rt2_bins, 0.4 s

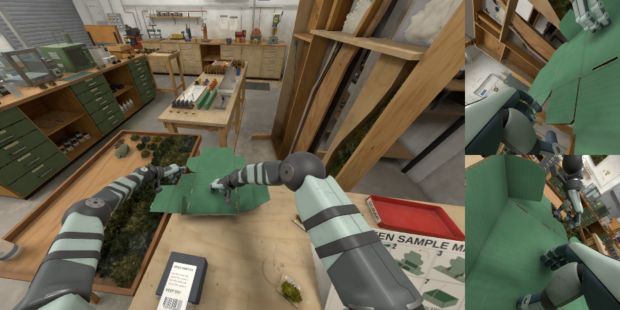R 553 67 14, 1 -1 -100, 49 87 0, 64, tips 13 3 105, 17 80 105, 3 79 105, -11 81 102. L 669 283 8, 25 -23 -94, -66 67 -34, 22, tips 13 -15 90, 13 -63 91, 5 -37 63, -8 -34 56. Base. Head 0 43. Camera 135 3 665, 73 0 -68, 0 -100 0

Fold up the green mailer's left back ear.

0 128 128 128 128 128 128 37 128 128 128 128 128 128 128 128 128 128 128 128 129 113 121 128 128 128 184 128 128 128 128 128 128 128 128 128 128 128 128 128 128 128 128 128
